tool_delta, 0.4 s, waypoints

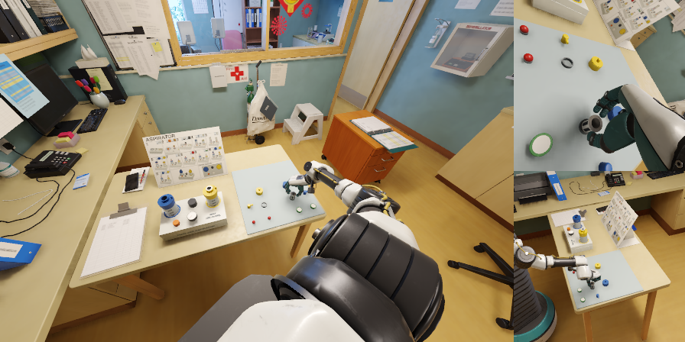R 196 745 570, 0 100 0, -87 0 48, 33, tips 15 23 125, 24 71 125, 7 70 125, -9 41 66, -21 39 59. Base. Head -43 45. Camera 1561, 0 71 70, 100 0 0

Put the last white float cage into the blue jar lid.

R500500510499500500486t500508499i500493500m500492500r500500500l500500500 B500500500
